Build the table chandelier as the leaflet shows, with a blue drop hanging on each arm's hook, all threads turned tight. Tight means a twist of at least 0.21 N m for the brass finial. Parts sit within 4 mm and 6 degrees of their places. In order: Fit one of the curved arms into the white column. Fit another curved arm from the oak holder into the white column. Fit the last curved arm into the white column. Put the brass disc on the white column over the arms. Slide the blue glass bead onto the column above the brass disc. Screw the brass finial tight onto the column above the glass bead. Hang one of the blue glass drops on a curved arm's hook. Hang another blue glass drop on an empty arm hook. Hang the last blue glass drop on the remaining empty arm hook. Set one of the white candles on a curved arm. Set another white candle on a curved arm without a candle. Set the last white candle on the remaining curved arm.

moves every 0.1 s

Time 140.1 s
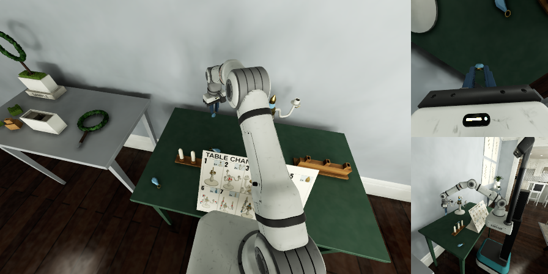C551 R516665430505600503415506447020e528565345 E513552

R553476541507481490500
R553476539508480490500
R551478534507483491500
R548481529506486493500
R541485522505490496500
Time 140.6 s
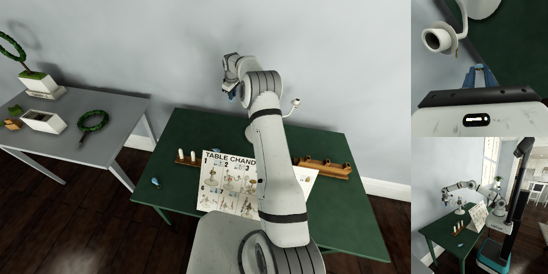C551 R541654447516597517436523427020e538569348 E513552

R534488516503494497500
R523492509502497498500
R513496505
R507498502
R504498501
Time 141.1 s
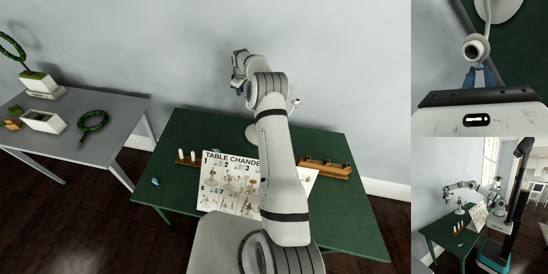C551 R550651451517597520439526425020e543571349 E513552

R502499501
R501500500
hold
hold
hold
R500500500500502500508
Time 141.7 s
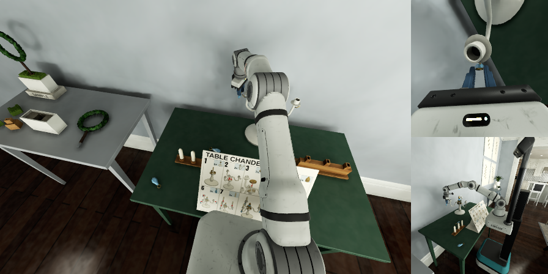C551 R551651451517597520439526425020e543571349 E513552

R500501500500504500500
R501502500500508501500
R501502500500510501500
R502501500501510500500
R502502498500508500500
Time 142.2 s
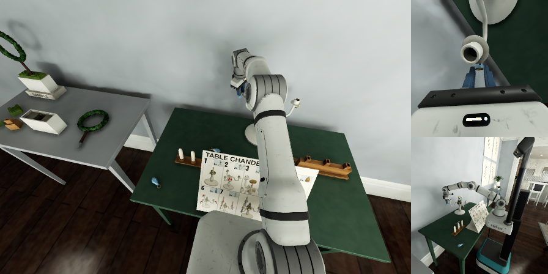C551 R551652451519597518430526433019e543573350 E513552

R503503496
R504503495
R505502495499501499500
R505502494497501497500
R505503494495502495500
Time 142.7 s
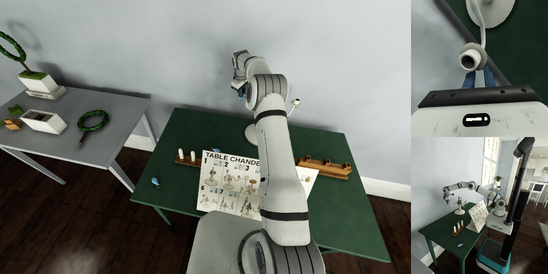C551 R553654449521597515427526436019e543573350 E513552

R505504494494502494500
R504504495495502495500
R503504497
R502504498
hold
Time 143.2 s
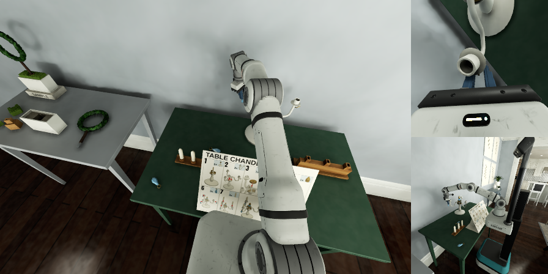C551 R555655447527596508428526436019e542577352 E513552

hold
R501502499
hold
hold
R500500500500500500500
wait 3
R500500500500500500511
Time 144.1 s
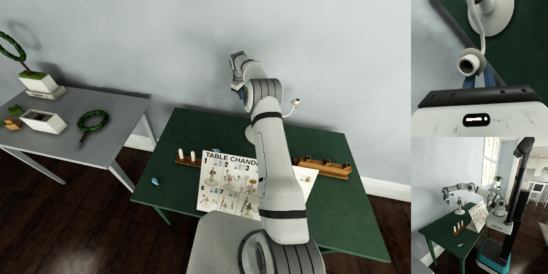C551 R555655447528596508428526436019e542577352 E513552

hold
hold
hold
hold
hold
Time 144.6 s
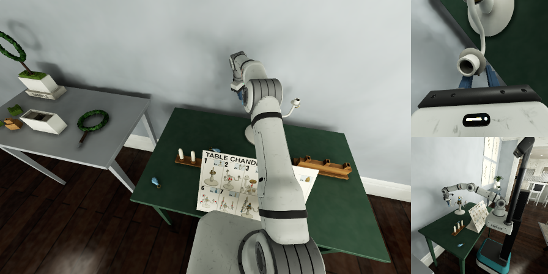C551 R555656447528596508428526436030e542578352 E513552

hold
hold
R496493501
R492487503
R489482504500500501500
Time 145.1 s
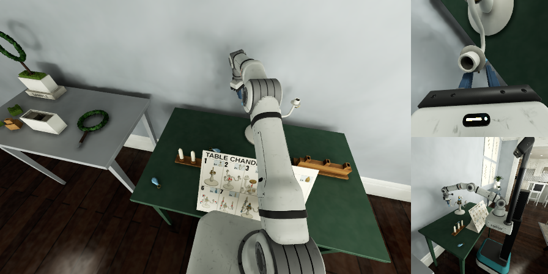C551 R553653448528596508428526436030e541578352 E513552

R491481502
R493475499
R493470495
R492469493
R490472491
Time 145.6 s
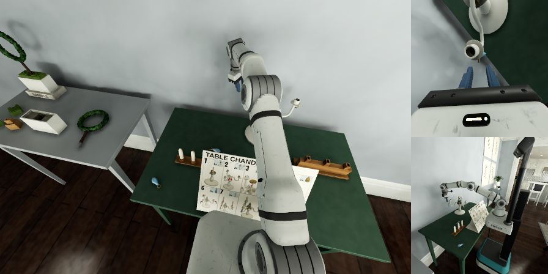C551 R549640447527596508428526436030e540573350 E513552

R481476484499500501500
R470479475499500502500
R458486465499500503500
R452493458499499504500
R451501453498499504500
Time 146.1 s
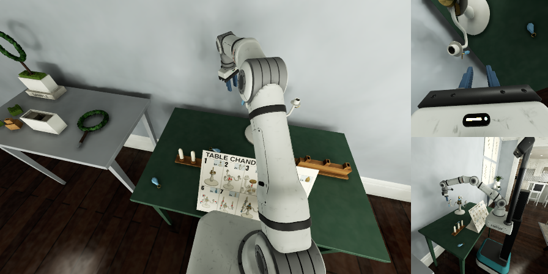C551 R533632434523597507427523436030e533555339 E513552

R453507451498499504500
R455512450498500504500
R457515449498500504500
R458518449499500504500
R458520449499499504500
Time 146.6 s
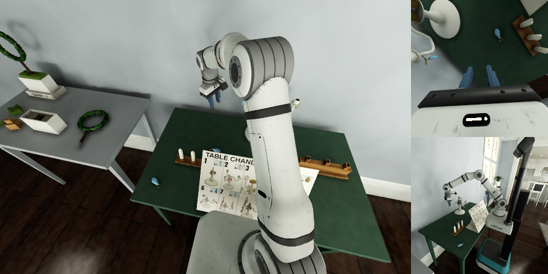C551 R513637411518598505426517435030e525540325 E513552

R459521450498499504500
R460522450498499504500
R460523450498500504500
R459523450499500504500
R459524451499500504500
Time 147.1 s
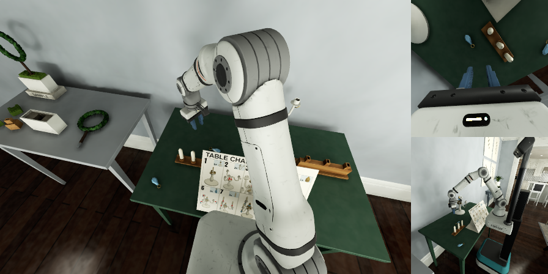C551 R490649383511599504426511434030e517534315 E513552

R458524452498499504500
R458526453498499504500
R458527454
R458529454499500503500
R458530456499499504500
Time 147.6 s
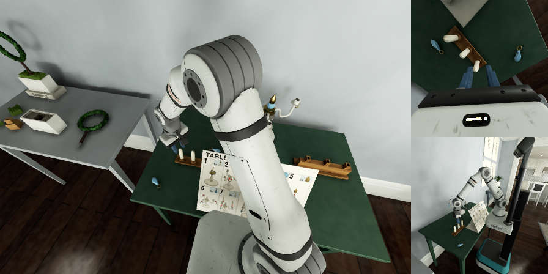C551 R471661362507600502426506433030e505535309 E513552

R458533458498499504500
R459535460
R461535464499500503500
R465532469
R472528476499500503500
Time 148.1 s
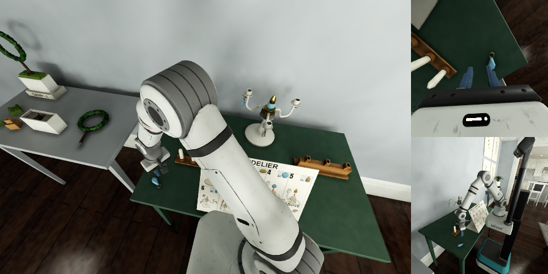C551 R450680340501600501427502432030e489544306 E513552

R478523481
R485516488
R491509492
R495505496
R498503498
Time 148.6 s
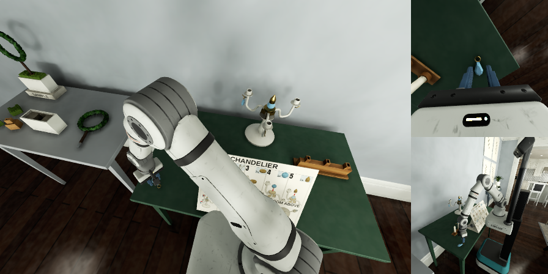C551 R442687334500600500427500432030e482549305 E513552

R499501499
hold
hold
R502507501
R504514501
R505521501
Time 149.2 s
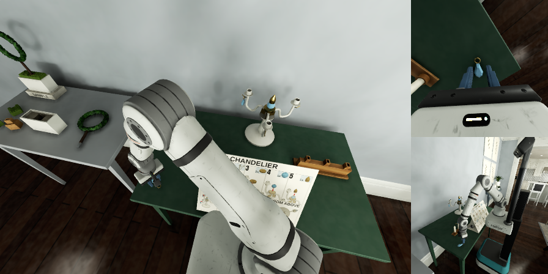C551 R443690334500600500427500432030e481551306 E513552

R503523501
R502522500
R501518500
R500513500
R500509500
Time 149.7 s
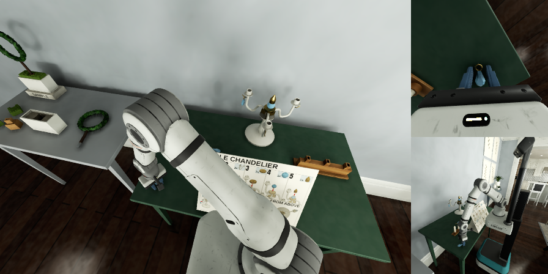C551 R444700334500600500427500432030e478558309 E513552

R500505500
hold
hold
R500500500500499500497
R500500500500499500496
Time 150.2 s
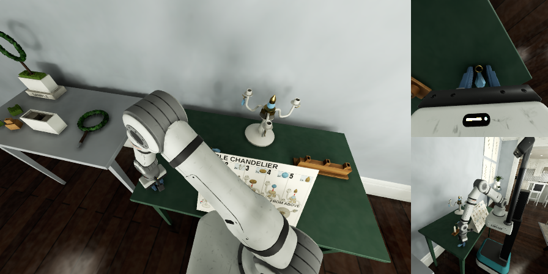C551 R444702334500600500427500432030e477559309 E513552

hold
R500499500500500500497
hold
R500500500500500500497
hold
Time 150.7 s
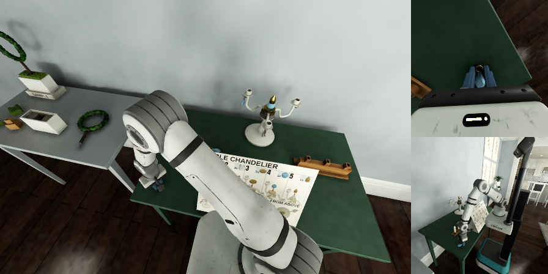C551 R444701334500600500427500432020e477559309 E513552

R500500500500500500497
hold
hold
R500500500500500500496
R500500500500500500509
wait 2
R500499500500500500509
hold
R500500500500500500509
hold
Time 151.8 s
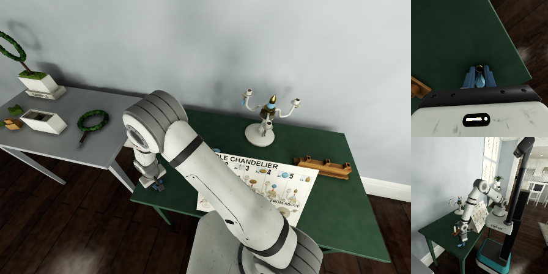C551 R444701334500600500427500432020e477559309 E513552

hold
R500490500
R501480500
R501470500500500500509
R501468500500500500509
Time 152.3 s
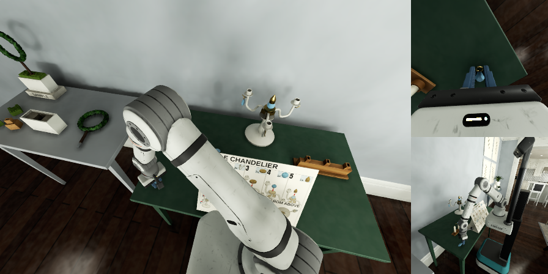C551 R444695334500600500427500432020e480554307 E513552

R501466501500501500509
R506465502
R519461506500502500500
R532458512500503500500
R544458517499505500500
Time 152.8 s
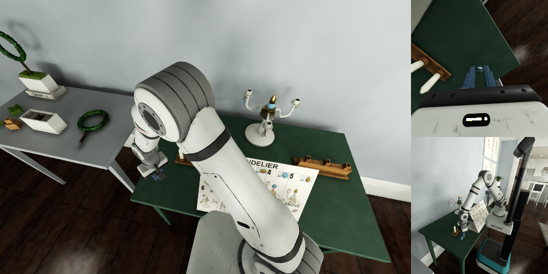C551 R451676337499600500425500434020e492540303 E513552

R549460521499507500500
R552463524500508500500
R553464526500509500500
R554465527500509500500
R553466528499510500500
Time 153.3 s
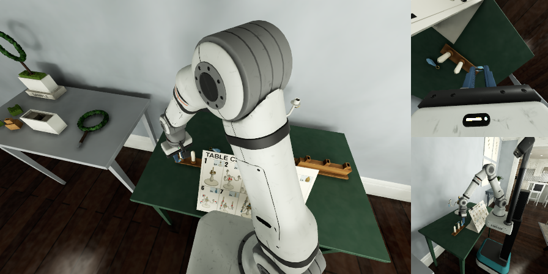C551 R476657349498600499417498444020e513527301 E513552

R553467530500511500500
R553467531500512500500
R553468531500513500500
R553468532499514500500
R554470531499515500500
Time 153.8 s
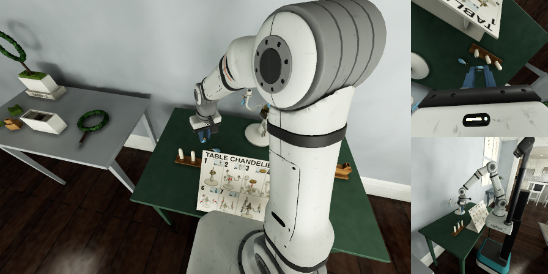C551 R503641364496600499407496463020e530521298 E513552

R555471531500516500500
R556472529500517500500
R557473528500518500500
R559476527500520501500
R561478525500522501500
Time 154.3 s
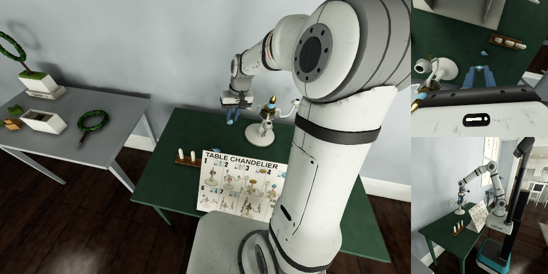C551 R531627378495600499400495493020e541520298 E513552

R562480522500523501500
R563482520500524501500
R565485517501525501500
R566488514501526501500
R567491512501528501500
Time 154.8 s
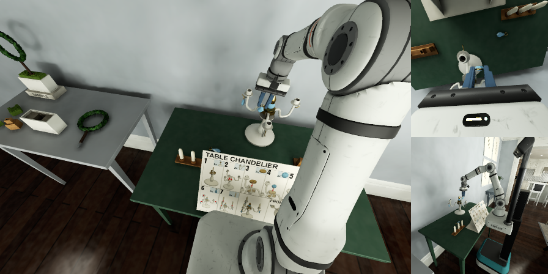C551 R563618387492600503407492535020e553522302 E513552

R567495511501529501500
R568499511501529501500
R568504511501529501500
R567510514501529501500
R564516518501528501500
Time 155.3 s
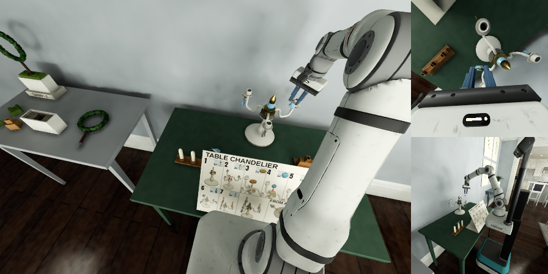C551 R597619393492599508436489576020e567528308 E513552

R560523523502526500500
R555530528502524500500
R547536533502521500500
R539541537501518500500
R529542539501513499500
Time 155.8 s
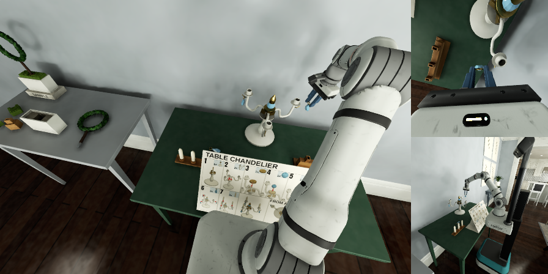C551 R622632406495599512468487594020e583546323 E513552

R520540538501509499500
R512534533502505499500
R507528527501503500500
R503519519
R501511511
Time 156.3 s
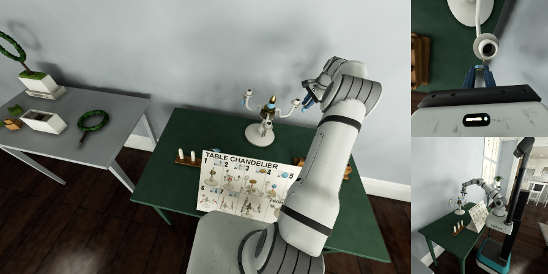C551 R631650422497599513481487597020e589567336 E513552

R500505506501500499500
R499502503
R499501502
R500501501
hold
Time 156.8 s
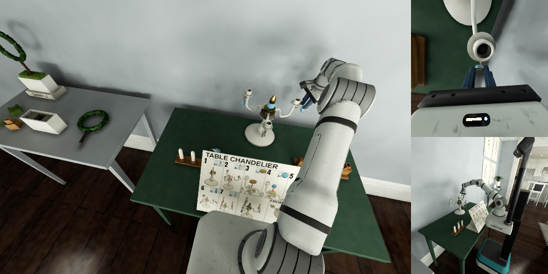C551 R631652424498599514481486597020e589569337 E513552

hold
hold
R499500501500500501508
R498501503
R496502503
R495503502
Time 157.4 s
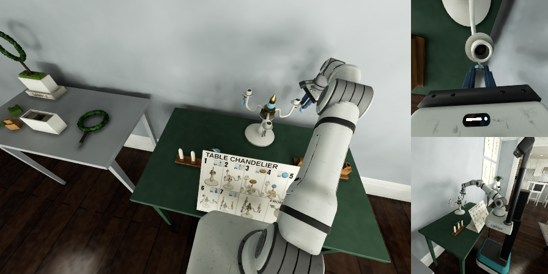C551 R630652425497599514481486597019e589570338 E513552

R494502500
R494502499
R493502498499500503500
R493503498499499506500
R494503498498498509500
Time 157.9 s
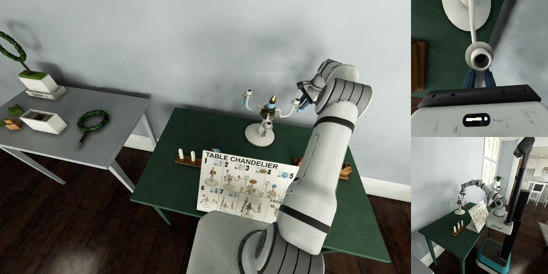C551 R627654425493599513481486597019e589570338 E513552

R493503499498498510500
R493503499498499510500
R493503498498499509500
R495504498499499507500
R497504499
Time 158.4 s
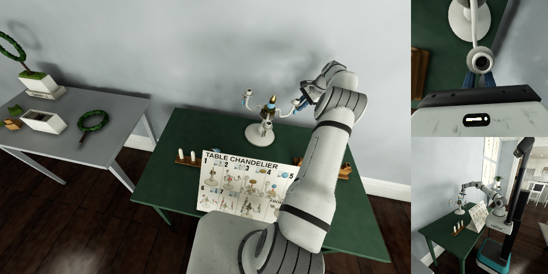C551 R624656424478597509481486597019e592578339 E513552

R498503500
R499501500
hold
hold
hold
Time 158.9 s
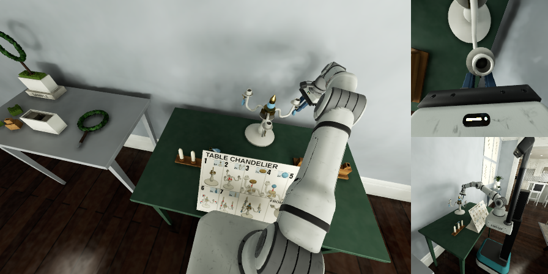C551 R623657424477597509481486597019e592578340 E513552

hold
R500500499500500500511
hold
hold
hold
hold
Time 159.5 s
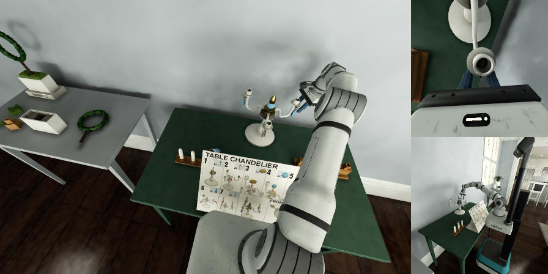C551 R623657424477597509481486597030e592578340 E513552

hold
hold
hold
R505492500
R510485500
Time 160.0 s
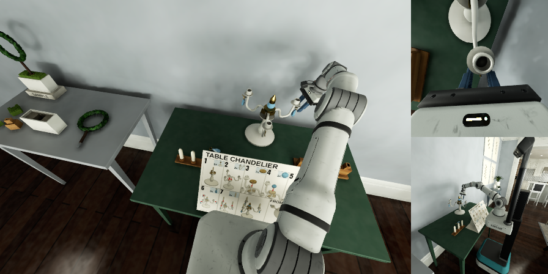C551 R624655424477597509481486597030e592578339 E513552

R511480499
R508480498
R505475497
R502469496
R499465494500499500500
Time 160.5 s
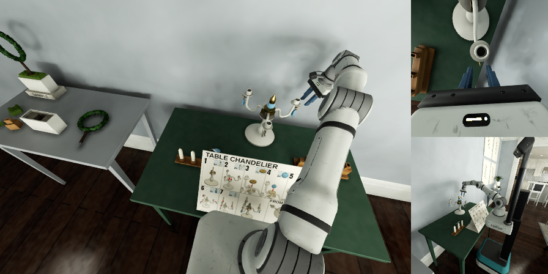C551 R627644423477597509481486597030e593576338 E513552

R495464491500496500500
R485462484499488499500
R473460478499480498500
R463462474499474497500
R460468473499472497500
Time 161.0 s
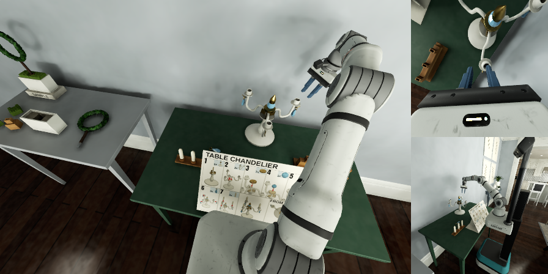C551 R616624413478598502453488587030e586558332 E513552

R458476474500471497500
R456481476500471497500
R452486479500470497500
R449492484500470497500
R446503488500470498500
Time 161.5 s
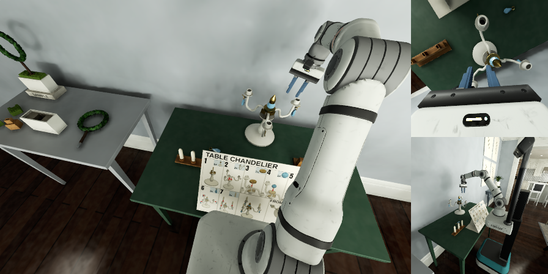C551 R592616403485599493415491552030e571540322 E513552

R444513492501471498500
R444525494501471498500
R445533495502471498500
R448539495502471498500
R450542494502471498500
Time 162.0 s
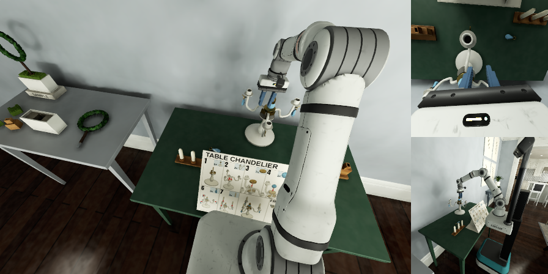C551 R567629400492599490401493509030e557535321 E513552

R452544493503471498500
R453545493503470499500
R454545492503470499500
R455546492503471500500
R455546491503471500500
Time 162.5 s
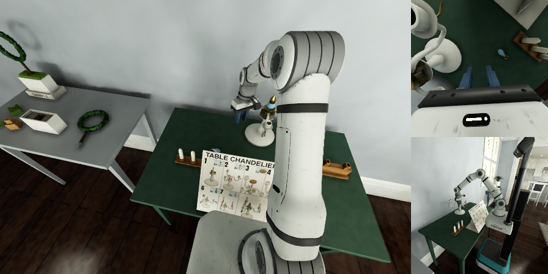C551 R542654396499600493412496453030e545538325 E513552

R455547490503471500500
R455547490503471500500
R455546490503471501500
R458543490503473501500
R462539491502476501500
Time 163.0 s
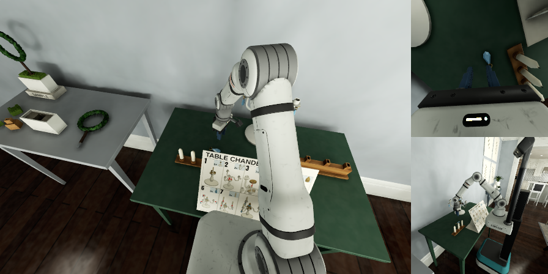C551 R520677391501600498445499417030e532546332 E513552

R468532492502480501500
R474525494502484501500
R482517495501489501500
R489510497501493501500
R494506499500496501500
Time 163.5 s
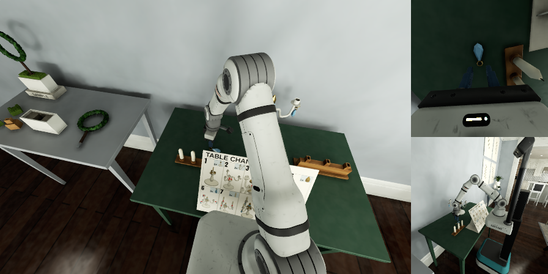C551 R510688388500600500465500406030e524553336 E513552

R497503499500498500500
hold
hold
hold
hold
R501506500
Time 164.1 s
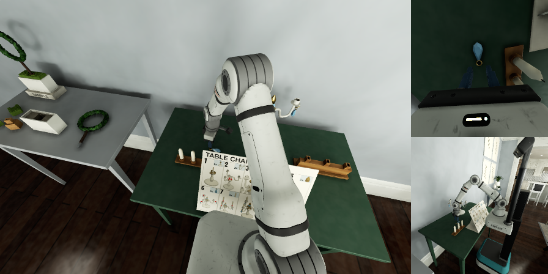C551 R509688388500600500466500406030e523553336 E513552

R501513500
R501520500
R501522500
R501520500
R501517500
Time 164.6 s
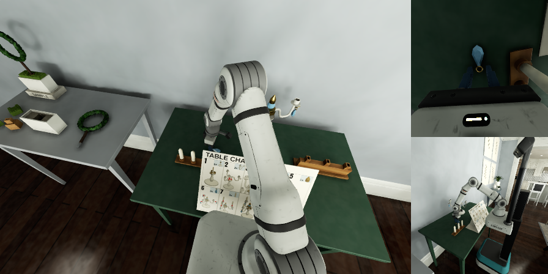C551 R509698388500600500466500406030e523559340 E513552

R500512500
R500508500
hold
R500501500
R500500500501501501497
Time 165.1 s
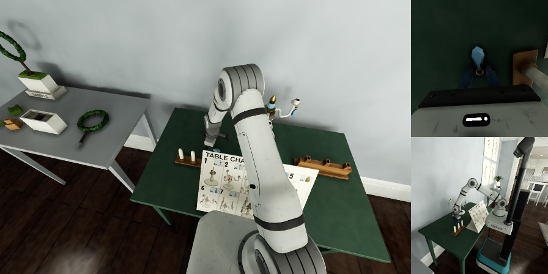C551 R509701388500600500466500406030e522562342 E513552

R500500500500501501496
R500500499500500500500
R500500500500499500497
hold
R500499500500500500497
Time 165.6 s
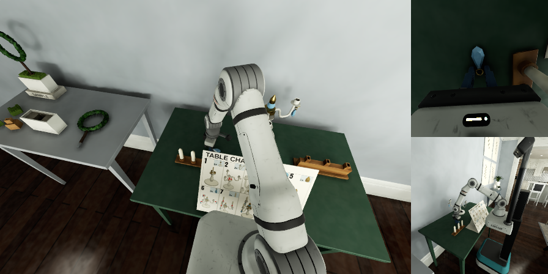C551 R509701388499600500466500406023e523562342 E513552

hold
R500500500500500500497
hold
hold
R500500500500500500496
R500500500500500500509
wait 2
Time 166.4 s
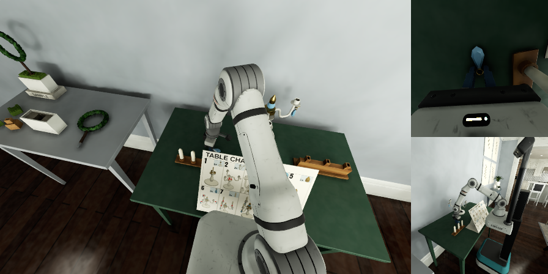C551 R509701388499600500465500406019e523562342 E513552

R500499499500500500509
R500499499500500500509
hold
R500500500500500500509
hold
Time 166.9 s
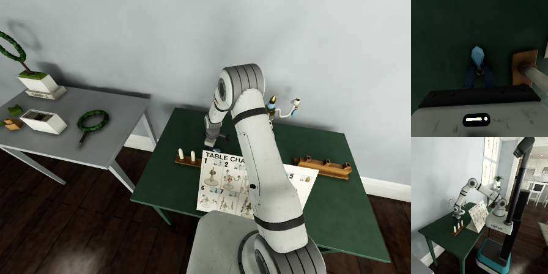C551 R509701388499600500465500406020e523562342 E513552

R500499500
R500491500
R500481500
R500472500
R500468500500500500509
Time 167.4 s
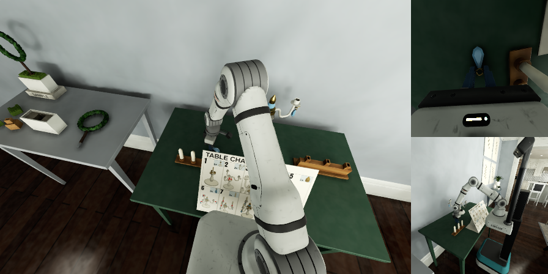C551 R509695388499600500465500406020e523557339 E513552

R501466499500502499500
R503465498500505500509
R507461494500513500500
R513457491500521500500
R518456488500526500500
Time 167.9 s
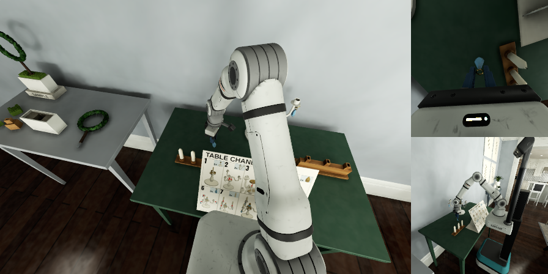C551 R512676386500600501450501413020e527544329 E513552

R522456486499528500500
R527458484499529500500
R533460482499529500500
R541464479500529500500
R548468478500529500500
